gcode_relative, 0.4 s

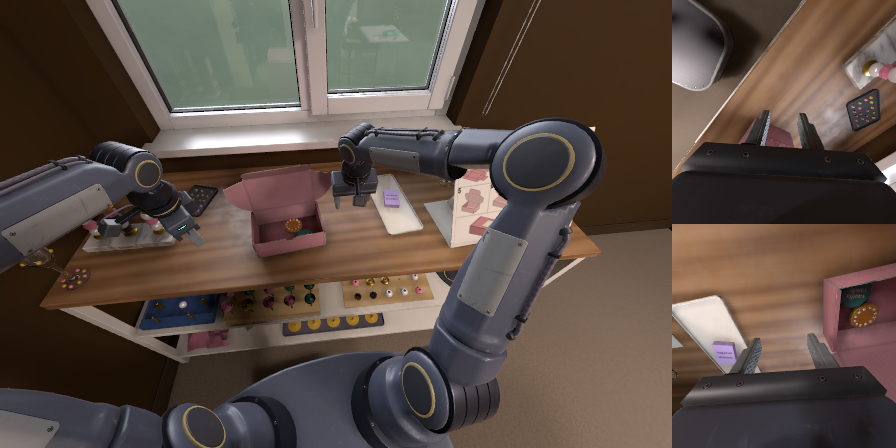R 521 -180 116, 21 -2 -98, 12 99 0, 66. L 470 221 162, 18 0 -98, 85 51 15, 40. Base. Head -14 50. Camera 47 -18 622, 62 -15 -77, -24 -97 0

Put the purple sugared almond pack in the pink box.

T1 G91 G1 X32.1 Y-83.2 Z-6.1 A0.2 B1.6 C-4.8 S66.1
